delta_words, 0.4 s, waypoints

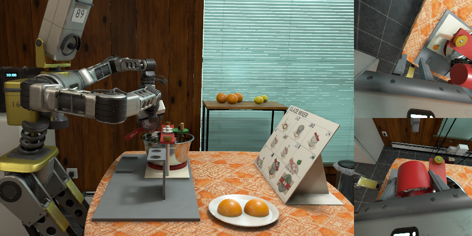R -112 275 1364, -9 62 78, 93 -22 28, 78. L -135 253 1550, 0 100 0, 27 0 -96, 32. Base. Camera 1227, 0 19 98, 100 -1 0

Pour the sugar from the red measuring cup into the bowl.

R right 9 up 4 near 6 tipaway 11 cw 10 tipleft 2 close 10 L right 0 B500500500
